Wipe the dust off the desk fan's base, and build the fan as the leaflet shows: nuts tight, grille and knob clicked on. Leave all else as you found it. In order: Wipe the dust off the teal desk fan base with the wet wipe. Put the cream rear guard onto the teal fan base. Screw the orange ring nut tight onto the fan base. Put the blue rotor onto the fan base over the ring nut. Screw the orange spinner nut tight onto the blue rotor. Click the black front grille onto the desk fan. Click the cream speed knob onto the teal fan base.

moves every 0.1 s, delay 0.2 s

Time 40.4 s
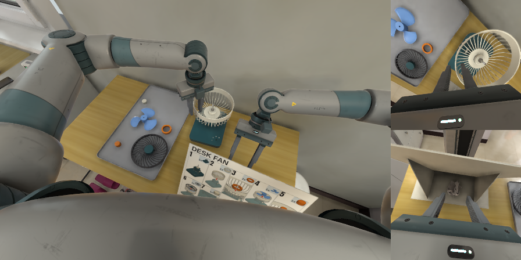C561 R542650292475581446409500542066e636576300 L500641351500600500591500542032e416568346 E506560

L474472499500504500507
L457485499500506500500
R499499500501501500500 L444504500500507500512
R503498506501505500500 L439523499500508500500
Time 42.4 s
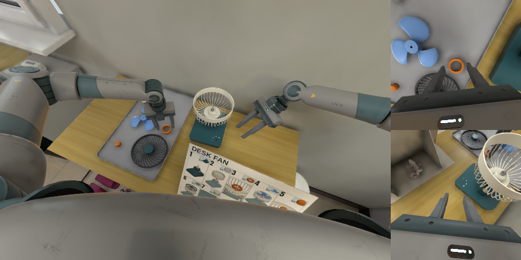C561 R552660337443581484474501597046e645578288 L461677352500600500599500514067e384581328 E506560

R480516540501525500500
R477517537501524500500
R476519532500523500500
R476521523500517500500
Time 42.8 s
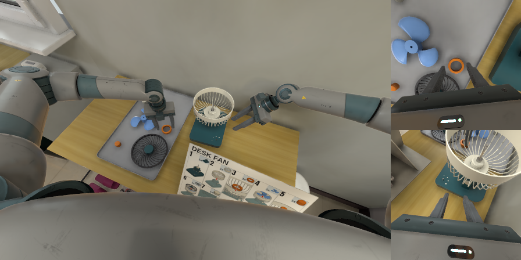C561 R547666350441581501502500600046e642580291 L461677352500600500599500514067e384581329 E506560

R479522514
R484521506
R489519502
R494516501
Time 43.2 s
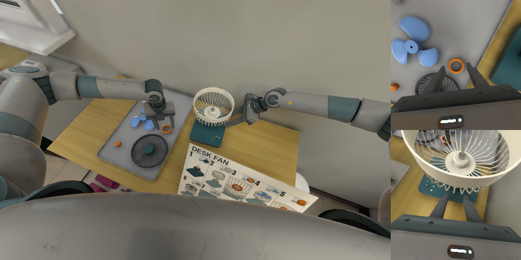C561 R539673358442581511520501598046e637584296 L461677352500600500599500514067e384581328 E506560

R496514499
R497511499
R497512499
R497512499500500499500
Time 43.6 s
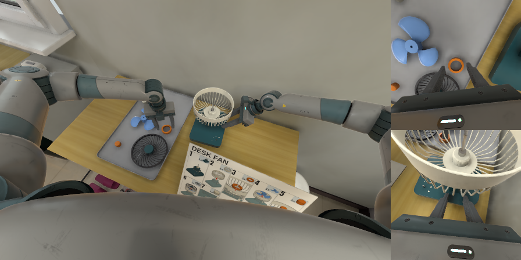C561 R538676359442580512520500598046e634587299 L461677352500600500599500514067e384581329 E506560

hold
hold
hold
hold
hold
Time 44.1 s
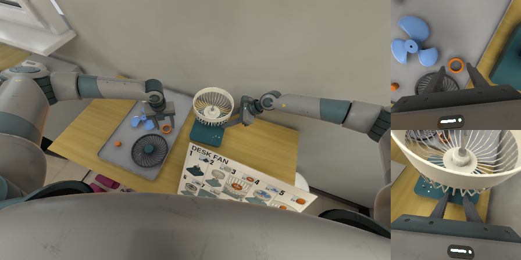C561 R538676360442580512520500598046e634587299 L461677353500600500599500514067e384582330 E506560

hold
L499500502
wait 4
L500506501
L501512501
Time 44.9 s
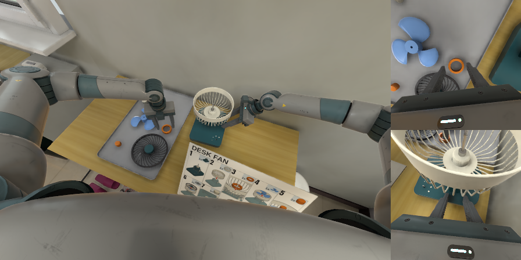C561 R538676360442581512520500598046e634587299 L461677353500600500599500514067e384582330 E506560

L501517500
L500518500
L499513500
hold
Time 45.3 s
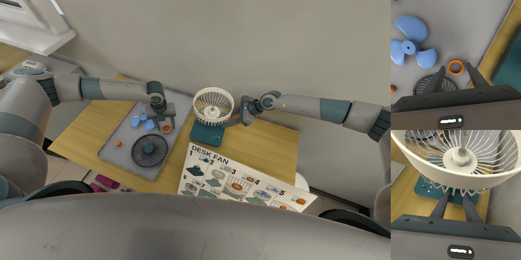C561 R538676360442581512520500598046e634587299 L461681354500600500599500514067e385583330 E506560

hold
L500501500
hold
hold
hold
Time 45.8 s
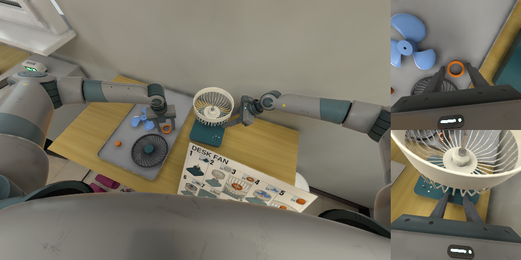C561 R538676360442581512520500598046e634587299 L461683354500600500599500514067e385585329 E506560

L499500500500500500460
L499500500500500500460
L499500500500500500460
L499500500500500500490
L500498500500500500490
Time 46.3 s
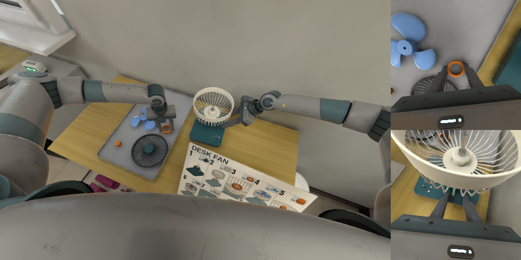C561 R538676360442581512520500598046e634587299 L461683353500600500599500514052e385585329 E506560

L500492501500499500490
L500482501500498500500
L500467501500493500500
L502454501500487500500e494477504
L505444501499481500500e495473506
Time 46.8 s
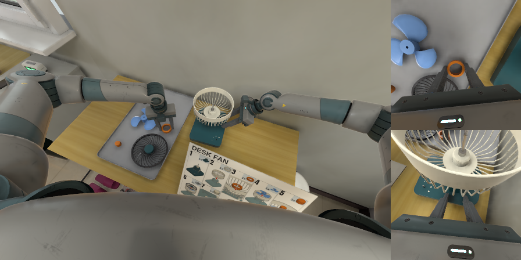C561 R538676360442581512520500598046e634587299 L461680353500600501599500515052e385584330 E506560

L509439501499478500500e500471509
L514437502499476500500
L519437503499476500500
L525440504500476500500
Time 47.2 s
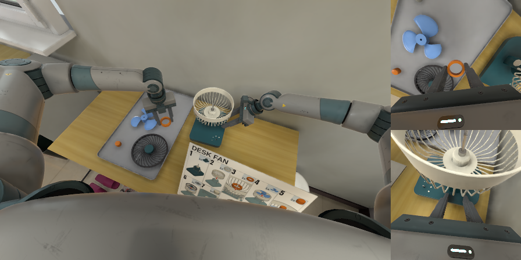C561 R538676360442581512520500598046e634587299 L463662354500600501594500535052e383577331 E506560

L531443505500476500500
L538448506500476500500e532477522
L544453507499476500500e540478524
L550460508500476500500e548480525
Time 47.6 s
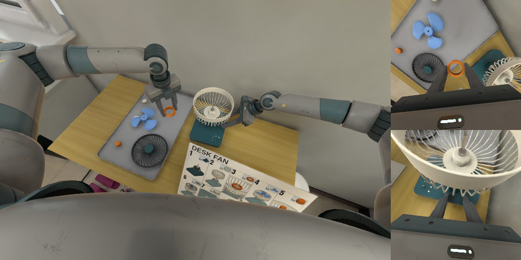C561 R538676360442581512520500598046e634588299 L471643355500600501581500559052e388569336 E506560

L555467509500475500500
L559475509500475500500
L562482510500476499500
L563491510500476499500
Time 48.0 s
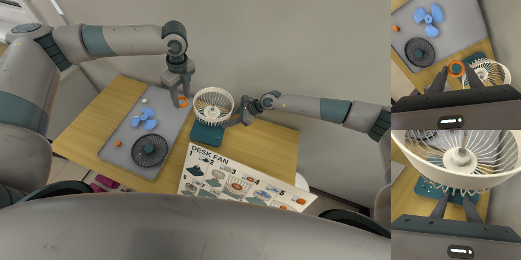C561 R538676360442581512520500598046e634587299 L488630357499600500562500579052e402562343 E506560

L563499510501476499500
L560508509501477499500
L553516508501479500500e554509505
L537520506500484499500
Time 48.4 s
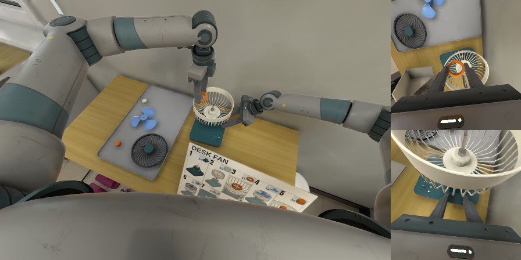C561 R537676360442580512520500598046e633587299 L508627360499600500538500592052e422561349 E506560

L521521504500490499500
L508516502
hold
hold
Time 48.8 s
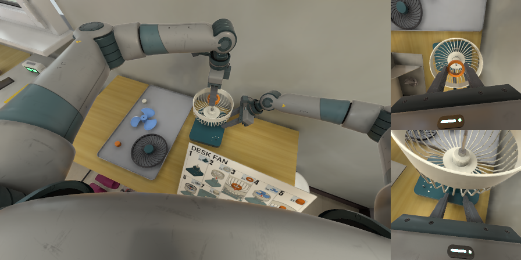C561 R537676360442580512521500598046e633587299 L520633362500600500522501598052e435565350 E506560

hold
hold
hold
hold
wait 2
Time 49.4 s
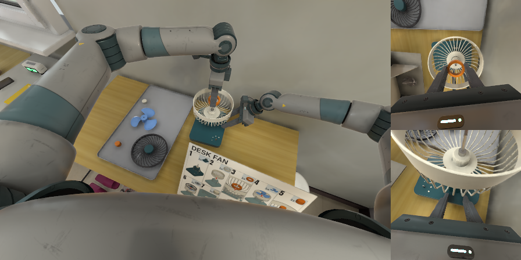C561 R537676360442580512520500598046e633587299 L520635362500600500521500598052e436566350 E506560

hold
hold
hold
L498500500
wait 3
L498507500
L497515500
L497526500
L498533501
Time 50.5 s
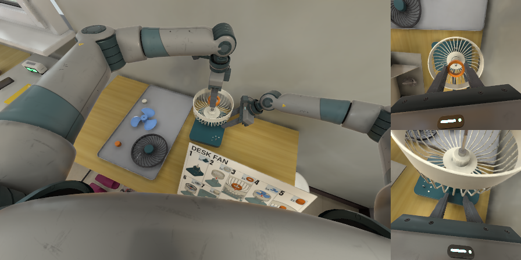C561 R537676360442580512520500598046e633587299 L520636362500600500521500598052e436566350 E506560

L499535501
L499532500
L499525500501500500500
L498518500e502506499
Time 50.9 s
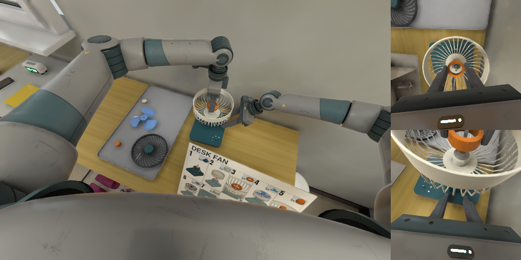C561 R537676360442580512520500598046e633587299 L520646362500600499521501598052e436572349 E506560

L499513501e502504499
L499510501
hold
L498504500
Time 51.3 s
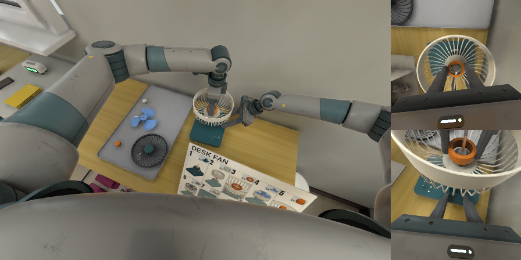C561 R537676360442580512520500598046e633587299 L520652362500600500521500598052e436575348 E506560

hold
hold
L498502500500523500500
L498502500500546500500
L498502500500564500500e500492502
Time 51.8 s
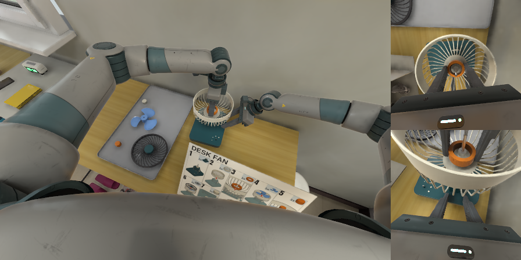C561 R537677360442580512520500598046e633588299 L520653362500600500521500598052e437576348 E506560

L498502500500571500500
L498502499500574500500e502488503
L498502499500575500500
L498502499500575500500
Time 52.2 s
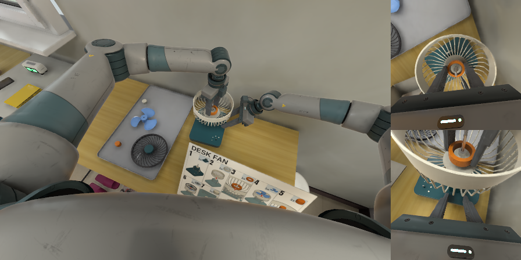C561 R537676360442580512520500598046e633588299 L520653362500600500571500570052e437574348 E506560

L498502499500575500500
L497502499500575500500e503490502
L497502499500576500500
L497502499500576500500
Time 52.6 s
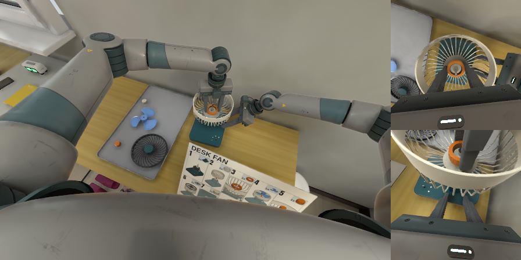C561 R537676360442580512520500598046e633587299 L520653362500600500600500496052e437570349 E506560

L497502499500575500500
L497502499500575500500e502493501
L496502499500575500500
L496502499500575500500
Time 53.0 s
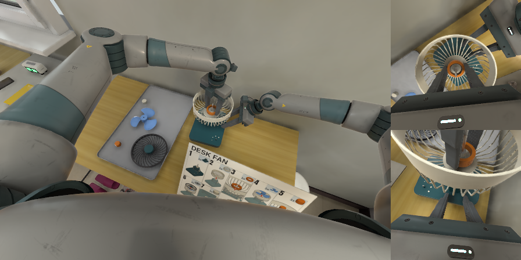C561 R537676360442580512520500598046e633588299 L520653362500600500564500423052e438568350 E506560

L496502500500575500500e502494501
L496502500500576500500e502494501
L496502500500576500500e502493501
L496502500501575500500e503494501
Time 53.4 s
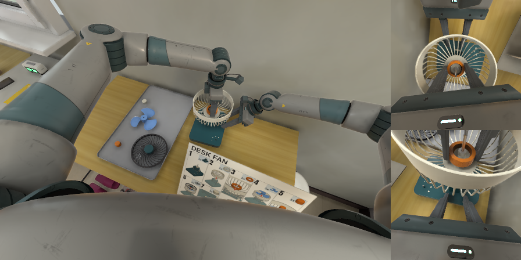C561 R537676360442580512520500598046e633588299 L520653362500600500487500401052e438566350 E506560

L496502501501575500500e503494501
L497502501501575500500
L497502501501575500500
L497502501501575500500
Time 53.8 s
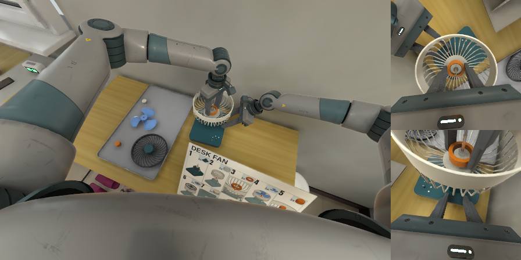C561 R537676360442580512520500598046e633588299 L520653362500600500418500443052e439563350 E506560

L497502501500575500500e501497500
L498502501500576500500
L498502501500576500500e504493501
L498502501500576500500
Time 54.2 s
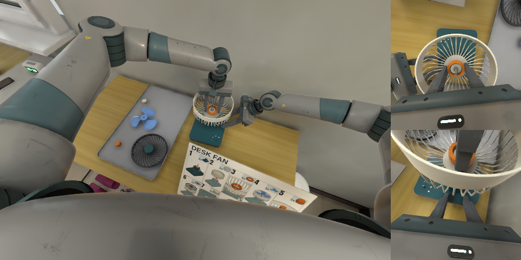C561 R537676360442580512520500598046e633587299 L520653362500600500402500522052e439562351 E506560

L499502501500571500500
L499502501500552499500
L499502501500530499500
hold
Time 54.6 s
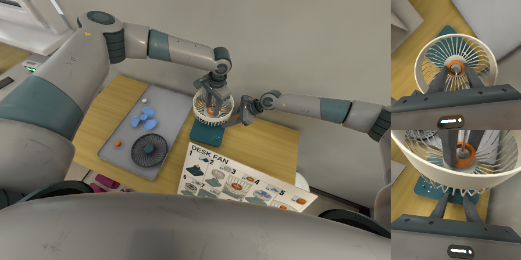C561 R537676360442580512520500598046e633587299 L520653362499600500450500587052e440559351 E506560

hold
hold
hold
hold
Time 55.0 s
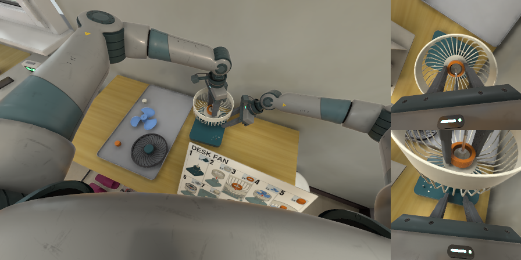C561 R537676360442580512520500598046e633587299 L520653362499600500474500597052e440559351 E506560

L499501500500500500512
hold
hold
hold
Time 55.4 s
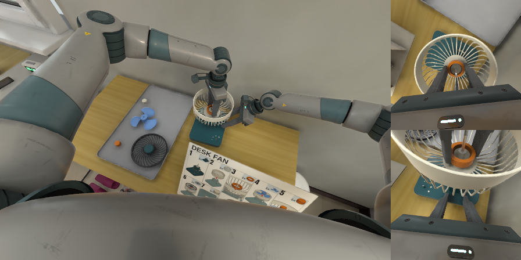C561 R537676360442580512520500598046e633587299 L520653362499600500474500597064e440559351 E506560

L499500500500489499500
L499500500500468499500e501500500
L499500500500448500500
L499500501500437500500
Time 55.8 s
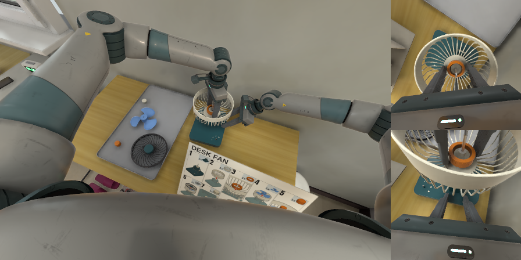C561 R537676360442580512520500598046e633587299 L520653362500600500469500595064e440559351 E506560

L499500500500432500500
L499500501500431500500e498506499
L499500500500430500500
L499500500500430500500e501502500
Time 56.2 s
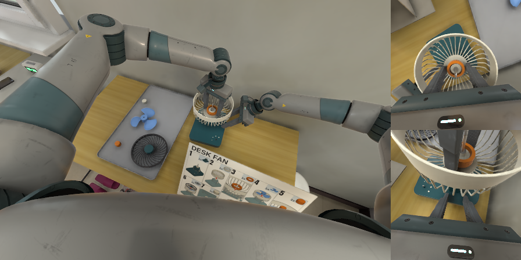C561 R537676360442580512520500598046e633587299 L520653362500600500416500554064e440561350 E506560

L499500500500430500500
L499500500500430500500
L499500500500430500500
L499500500500430500500
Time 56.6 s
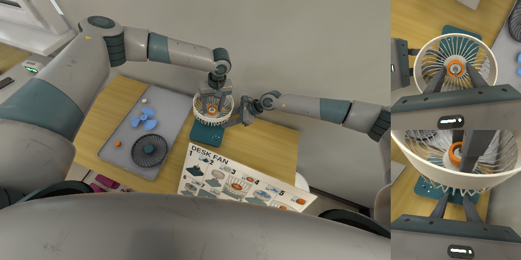C561 R537676360442580512520500598046e633587299 L520653362500600500402500479064e439562350 E506560

L499500500500430500500e499506499
L499499501500430500500
L499500501500430500500
L499500500500430500500e499506499
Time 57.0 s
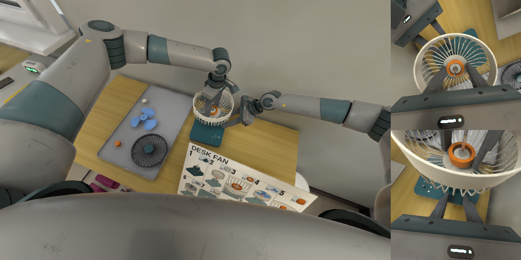C561 R537676360442580512520500598046e633587299 L520653362500600500445500416064e439564350 E506560

L499501500500430500500
L499500500500430500500
L499500501500430500500e500506499
L499500501500430500500
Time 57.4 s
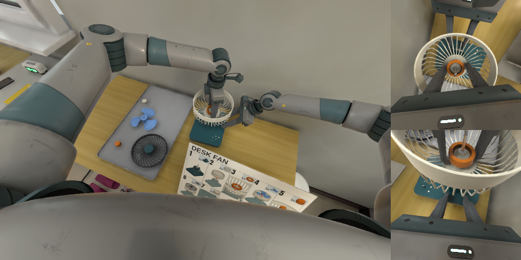C561 R537676360442580512520500598046e633587299 L520653362500600500520500402064e438566350 E506560

L499500500500430500500
L499500500500430500500e500506499
L499500500500430500500
L499500501500430500500
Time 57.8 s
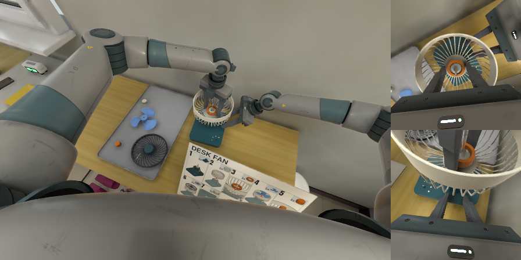C561 R537676360442580512520500598046e633587299 L520653362500600500583500444064e438568349 E506560

L499500500500442499500
L498500500500462499500
L498500500
hold
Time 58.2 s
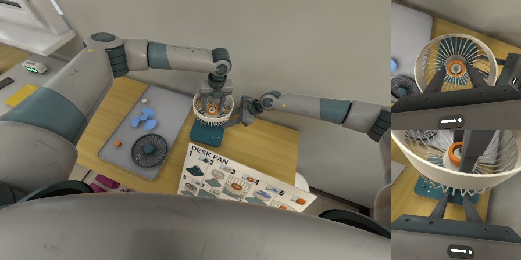C561 R537676360442580512520500598046e633587299 L520653362500600500599500513064e438571349 E506560

L499500501500498500460
L499500501500500500460
L498500500500500501460
L498500500500500500490
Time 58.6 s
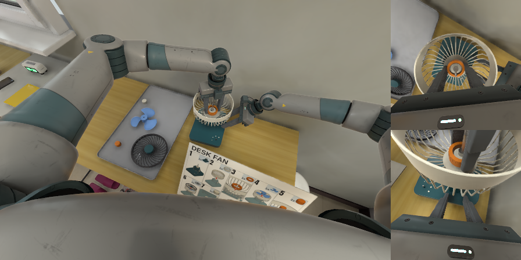C561 R537676360442580512520500598046e633587299 L520653362500600500597500523052e437572349 E506560

L498500500500500500490
L498500500500500500490
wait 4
L498500500500523501500e503494501
L498500500500547501500
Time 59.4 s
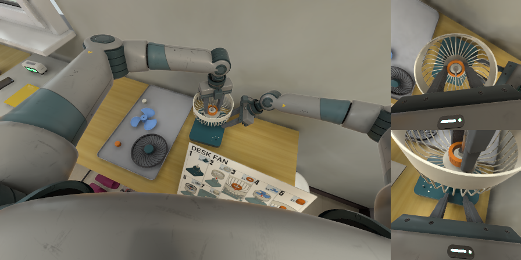C561 R537676360442580512520500598046e633587299 L520653362500600500597499523052e437572349 E506560

L498500500500565500500
L498500500500572500500e503490502
L498500500500574501500
L498500500500575500500
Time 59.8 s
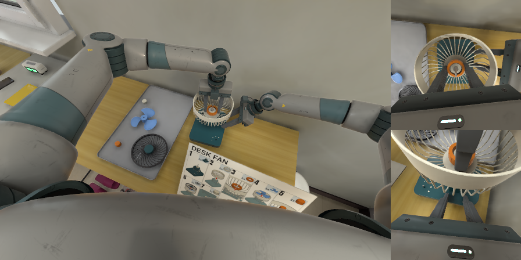C561 R537676360442580512520500598046e633588299 L520654362501600500597499475052e437570349 E506560

L498500500500575500500
L498500500500574500500e503493501
L498500500501574500500
L498500500501575500500
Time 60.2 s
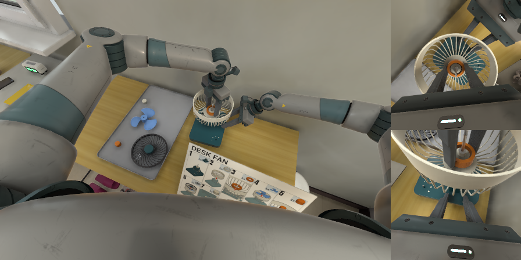C561 R537676360442580512520500598046e633588299 L520653362500600500547499412052e438568350 E506560

L498500500501575500500e505491502
L498500500501575500500
L498500500501575500500
L498500500500575500500
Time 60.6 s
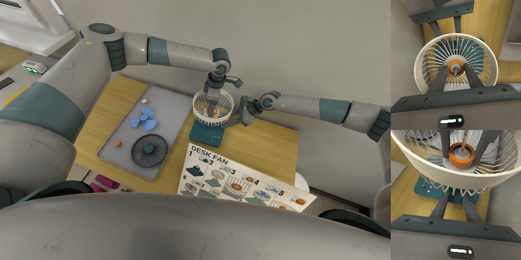C561 R537676360442580512520500598046e633587299 L520653362500600500467500406052e438565350 E506560

L498500500500575500500e502494500
L498500500500575500500
L498500500500575500500
L498500500500575500500e503494501
